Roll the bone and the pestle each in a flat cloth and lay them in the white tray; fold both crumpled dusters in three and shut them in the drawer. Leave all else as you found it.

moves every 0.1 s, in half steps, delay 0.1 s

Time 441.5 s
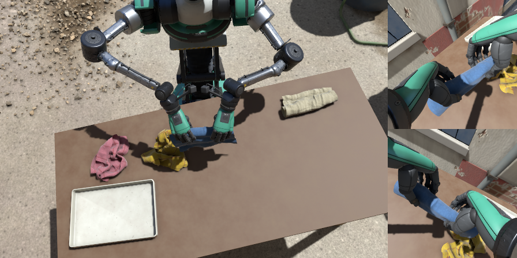C565 R474795382528596501520495402032t517520625i521568626m504566626r488562622l473561610e384736451 L498794381475597499514504599036t516485625i520432626m504434626r488437622l472440609e577775457

B502493501
B502493500
B502492501
B502492501
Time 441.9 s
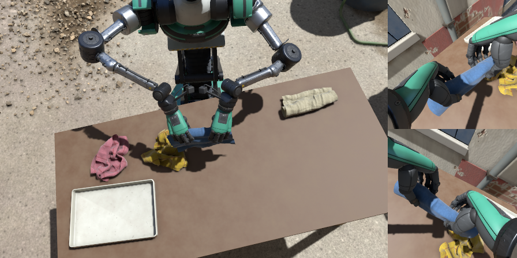C565 R472795381528596501521495402032t517520625i521568626m504566626r488562622l473561610e382736450 L496794381475597499513504599036t516485625i520432626m504434626r488437622l472440609e575775457

B502491501
B502490501
B502489501
B502489501
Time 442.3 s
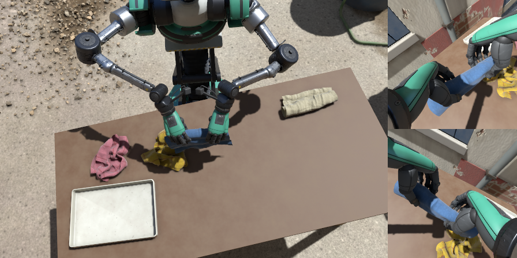C565 R469795380528596501521495402032t517520625i521568626m504566626r488562622l473561610e379736449 L493794380475597499513504599036t516485625i520432626m504434626r488437622l472440609e571775456

B502490501
B502489501
B503489501
B503488501
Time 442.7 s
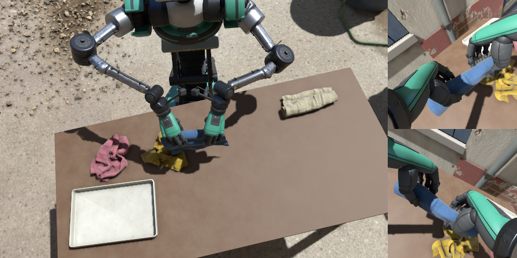C565 R465795379528596501521495402032t517520625i521568626m504566626r488562622l473561610e374736447 L489794379475597499513504599036t516485625i520432626m504434626r488437622l472440609e567775455

B503489502
B502488502
B502489501
B502489501
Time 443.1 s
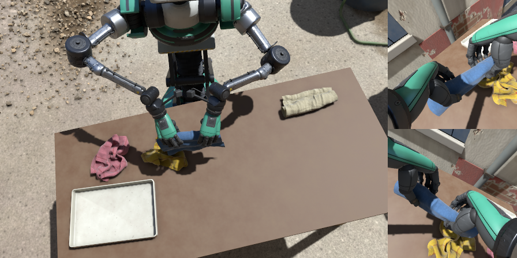C565 R461796377528596502522495402032t517520625i521568626m504566626r488562622l473561610e370736445 L484794377475597499512504599036t516485625i520432626m504434626r488437622l472440609e563775454

B503489501
B503489501
B502490501
B502491501
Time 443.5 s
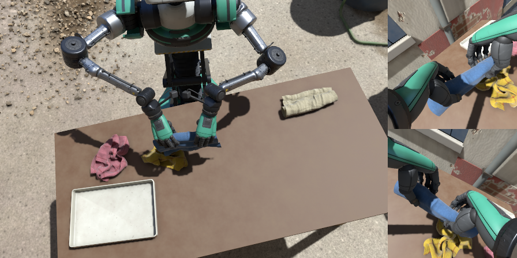C565 R457795376528596502522495403032t517520625i521568626m504566626r488562622l473561610e366736444 L480794376475597499512504599036t516485625i520432626m504434626r488437622l472440609e559775453

B502491501
B502491501
B501492501
B502493501
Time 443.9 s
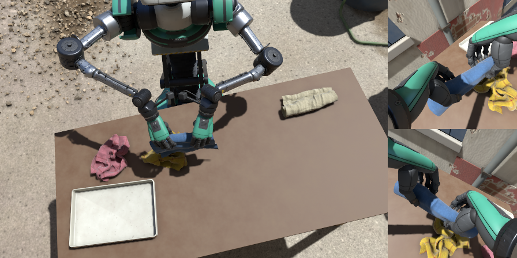C565 R453795375528596502522495403032t517520625i521568626m504566626r488562622l473561610e363736443 L477794375475597499512504599036t516485625i520432626m504434626r488437622l472440609e555775452

B502493500
B501494500
B501495501
B501496501
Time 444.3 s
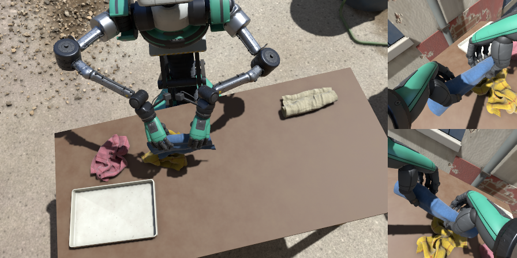C565 R451796374528596502522495403032t517520625i521568626m504566626r488562622l473561610e360736442 L475794374475597499512504599036t516485625i520432626m504434626r488437622l472440609e553775452

B501496500
hold
hold
B500499501
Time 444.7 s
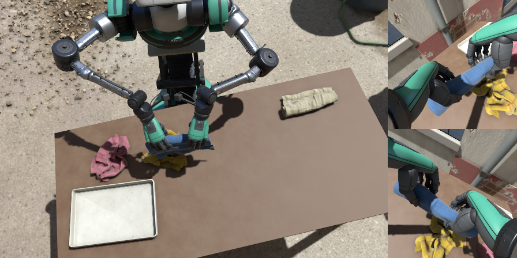C565 R449796374528596502522495403032t517520625i521568626m504566626r488562622l473561610e358736441 L473794374475597499512504599036t516485625i520432626m504434626r488437622l472440609e551775452

hold
hold
B501498500
B501497500
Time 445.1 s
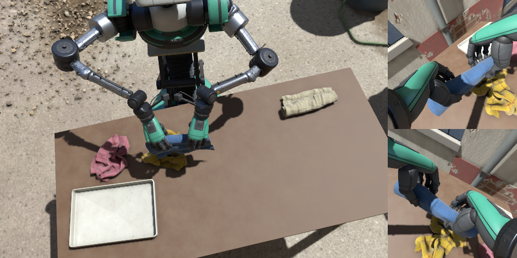C565 R449795374528596502522495403032t517520625i521568626m504566626r488562622l473561610e358736441 L473794374475597499512504599036t516485625i520432626m504434626r488437622l472440609e551775452

B501496500
B501496500
B501494501
B501493501
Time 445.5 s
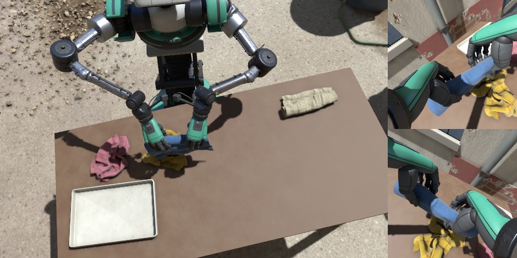C565 R448795374528596502522495403032t517520625i521568626m504566626r488562622l473561610e357736441 L472794374475597499512504599036t516485625i520432626m504434626r488437622l472440609e550775451

B501493501
B502493500
B502492501
B502491501
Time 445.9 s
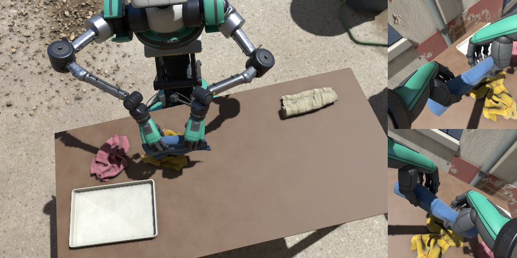C565 R446795373528596502523495403032t517520625i521568626m504566626r488562622l473561610e354736440 L469794373475597499511504599036t516485625i520432626m504434626r488437622l472440609e547775451

B502490501
B502490501
B502489501
B502489501
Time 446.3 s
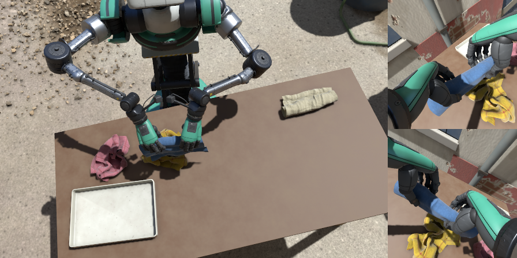C565 R442795372527596502523495403032t517520625i521568626m504566626r488562622l473561610e351736439 L466794372475597499511504599036t516485625i520432626m504434626r488437622l472440609e544775450

B503489501
B503489501
B503489501
B502489501
